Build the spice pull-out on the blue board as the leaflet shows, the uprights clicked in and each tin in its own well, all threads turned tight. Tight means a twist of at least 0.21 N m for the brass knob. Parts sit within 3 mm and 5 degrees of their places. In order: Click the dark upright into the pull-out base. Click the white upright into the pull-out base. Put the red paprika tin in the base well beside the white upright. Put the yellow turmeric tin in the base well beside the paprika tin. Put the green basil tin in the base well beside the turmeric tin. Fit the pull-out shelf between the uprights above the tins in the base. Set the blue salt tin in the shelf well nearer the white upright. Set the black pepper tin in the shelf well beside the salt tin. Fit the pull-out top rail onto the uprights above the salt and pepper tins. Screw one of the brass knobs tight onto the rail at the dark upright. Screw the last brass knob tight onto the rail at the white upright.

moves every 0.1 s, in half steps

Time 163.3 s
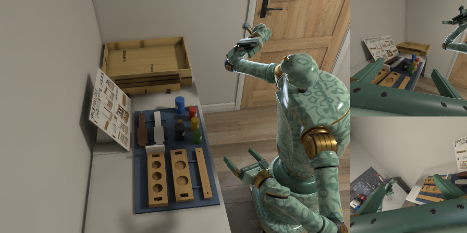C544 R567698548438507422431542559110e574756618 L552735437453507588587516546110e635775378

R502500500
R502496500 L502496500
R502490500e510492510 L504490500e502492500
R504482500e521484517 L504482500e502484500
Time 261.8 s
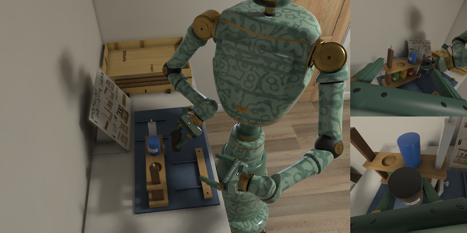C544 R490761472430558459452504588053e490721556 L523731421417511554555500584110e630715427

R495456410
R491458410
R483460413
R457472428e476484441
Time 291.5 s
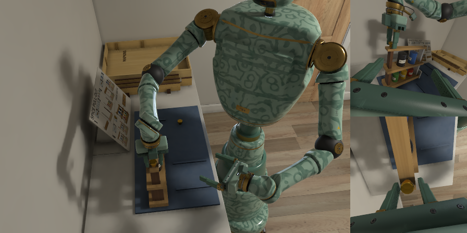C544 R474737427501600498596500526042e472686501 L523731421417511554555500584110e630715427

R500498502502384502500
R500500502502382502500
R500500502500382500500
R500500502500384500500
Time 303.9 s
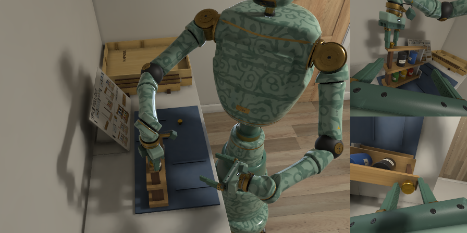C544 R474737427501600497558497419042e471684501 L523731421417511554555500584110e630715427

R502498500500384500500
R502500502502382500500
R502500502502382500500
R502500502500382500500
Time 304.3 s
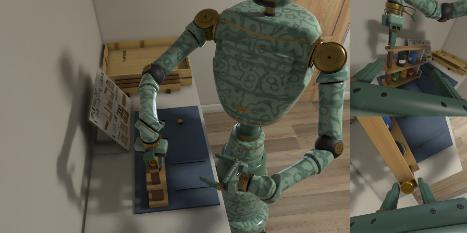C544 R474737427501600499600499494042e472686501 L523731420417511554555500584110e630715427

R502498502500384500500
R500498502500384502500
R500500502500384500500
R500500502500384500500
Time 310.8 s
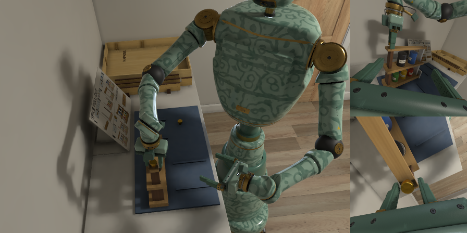C544 R474737427501600498600499493042e472686501 L523731420417511554555500584110e631715427

R500498502500384500500
R500498502500384502500
R500500502500384502500
R500500502502384500500
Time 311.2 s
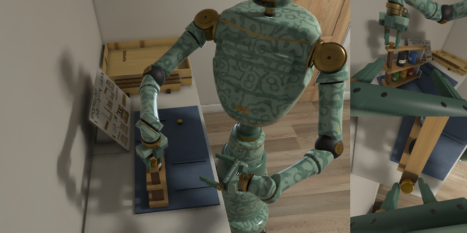C544 R474737427500600498569501573042e473688501 L523731420417511554555500584110e631715427

R500500502502384500500
R500500502500384500500
R500498502500382500500
R500498502500382500500e506512502
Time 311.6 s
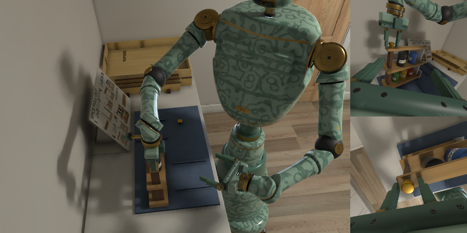C544 R474737427500600498487502599042e473689501 L523731420417511554555500584110e631715427

R500500500500384500500
R500500500500384500500
R500500500500384500500
R500500500500384500500
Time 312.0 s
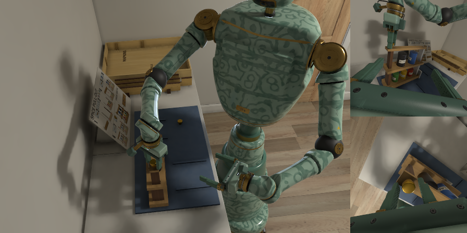C544 R473737427500600497415502553042e475691501 L523731420417511554555500584110e631715427

R498498500500384500500
R498498500500384500500
R500500500500382500500
R500500500500408500460
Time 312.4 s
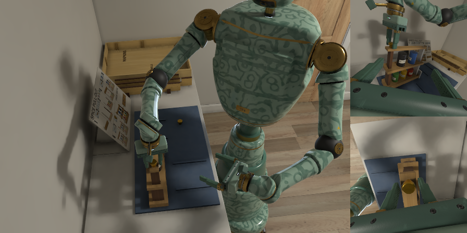C544 R473737427501600497406500467042e475692501 L523731420417511554555500584110e631715427

R500498500500458500460
R500498500500490500473
hold
R500498502500526500500
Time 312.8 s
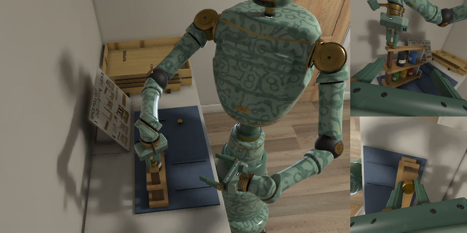C544 R473737427501600497414499450026e475692501 L523731421417511554555500584110e631715427

R500498502500568500500
R502498502500598500500
R502498502500606500500
R502498502500608500500
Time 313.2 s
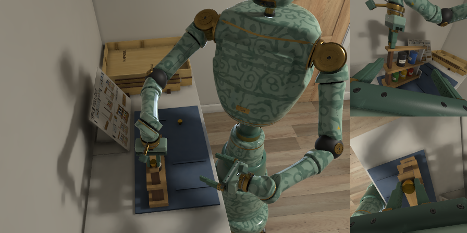C544 R473737427500600497401501511026e475691501 L523731420417511554555500584110e631715427

R502498502500608500500
R502498502500606500500e502502500
R502498502500608500500
R504498502500608502500
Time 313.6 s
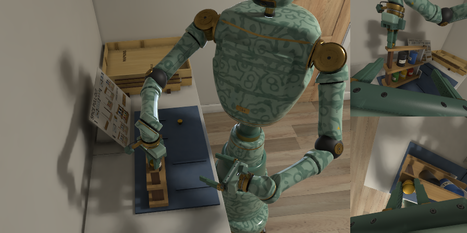C544 R473737427500600498441502580026e474691501 L523731420417511554555500584110e631715427

R504498502500608500500
R502498502500608500500
R502498502500608500500
R504498502500606500500
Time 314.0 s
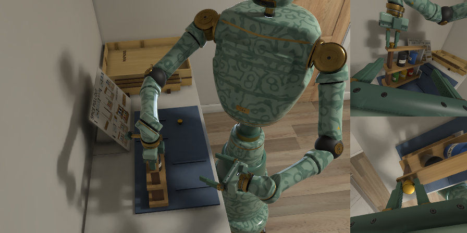C544 R473737427500600498518502598026e474689501 L523731420417511554555500584110e631715427

R504498502500608500500
R504498500500608500500
R502498500500608500500
R502498500498608500500
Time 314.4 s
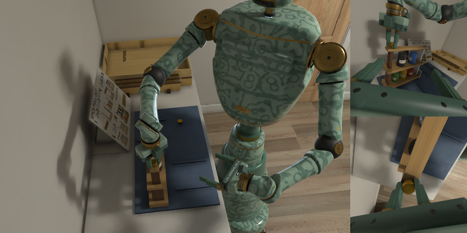C544 R474737427501600498584500554026e473688501 L523731421417511554555500584110e631715427

R502498500500606500500
R502498500500606502500
R502498498500608500500
R500498498498608500500
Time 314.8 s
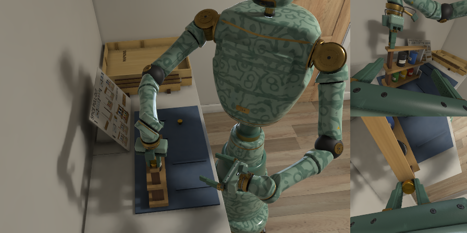C544 R474738427501600498597498476026e472686501 L523731421417511554555500584110e630715427

R500498498498608502500
R500498498500608502500
R502498498500610500500
R502498500500588500500
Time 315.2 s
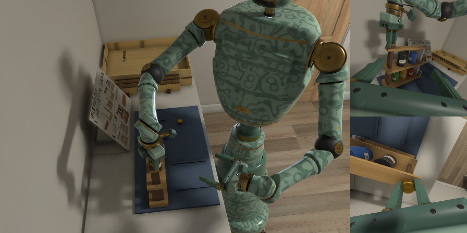C544 R473738427501600498550498414027e471685501 L523731420417511554555500584110e631715427

R502498500498544500500
hold
hold
R504498500500502498519
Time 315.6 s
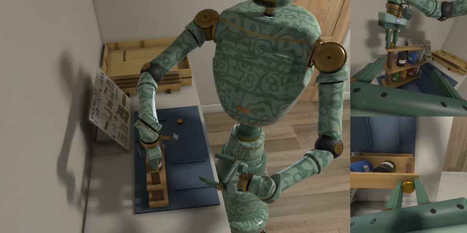C544 R473738427501600498533498406026e471684501 L523731421417511554555500584110e631715427

hold
hold
hold
R498500500
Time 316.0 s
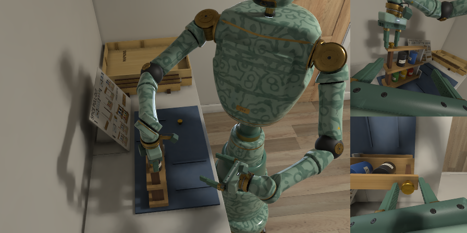C544 R474737427502600498532497405045e471684501 L523731420417511554555500584110e631715427

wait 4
R500498502
hold
R500498502
hold
hold
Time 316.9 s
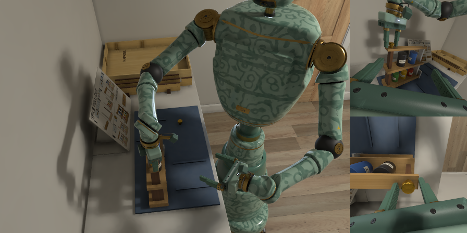C544 R473737427502600498532497405045e471684501 L523731420417511554555500584110e631715427

R500478502
R506456502
R528448503
R552452508500498500500e496488498
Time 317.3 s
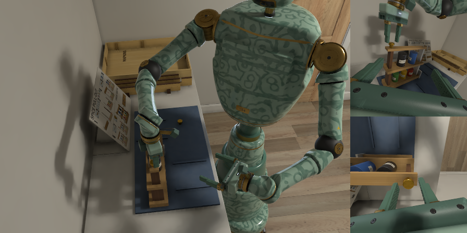C544 R476730427501600497532497405045e469681501 L523731420417511554555500584110e631715427

R573476521500490500500
R581506537500480500500
R560528564502462500500
R531540585502446498500
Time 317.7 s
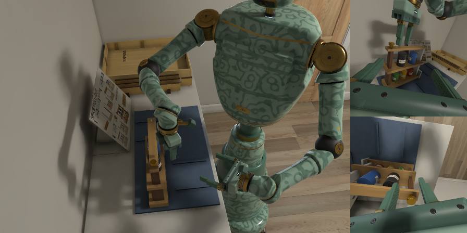C544 R490729435501600497548497412045e467683506 L523731420417511554555500584110e630715427

R512546595502438498500
R506548596502436498500
R506548596502436498500e489540588
R506546596502436498500
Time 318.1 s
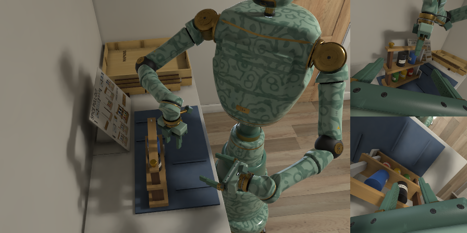C544 R492740456502600498582497443045e463691524 L523731421417511554555500584110e630715427

R506546596500438500500
R506548596500438500500
R506546596502438500500
R506546594502438500500
